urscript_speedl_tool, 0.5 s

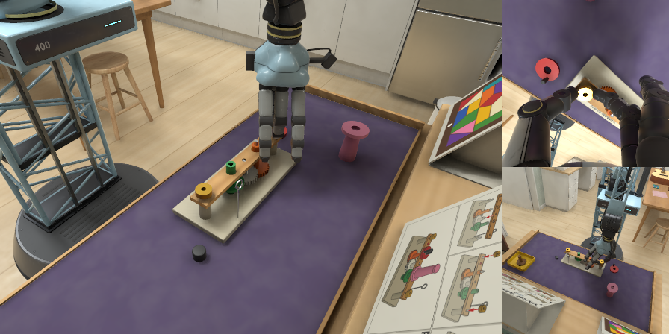R 66 376 576, 1 100 0, 6 0 -100, 24, tips 0 -25 175, 30 100 175, 0 22 178, -30 96 176. Camera 1277, 3 65 76, 100 -4 0

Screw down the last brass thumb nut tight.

speedl(in_tool([0.002, -0.001, 0.002, 0.00, 0.00, 1.09]), a=5)
rq_move(212)
set_thumb([0.000, -0.022, 0.006])
set_index([0.000, 0.000, 0.000])
set_middle([0.000, 0.033, 0.012])
set_ring([0.000, 0.000, 0.000])
